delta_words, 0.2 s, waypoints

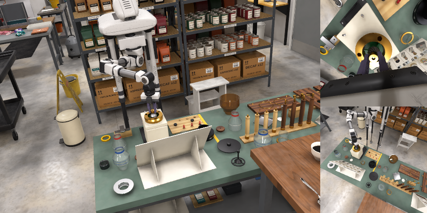R -153 877 1552, 0 100 1, 98 0 -22, 24. Base. Camera 1117, -6 48 88, 99 12 0

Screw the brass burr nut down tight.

R right 0 cw 31 close 24
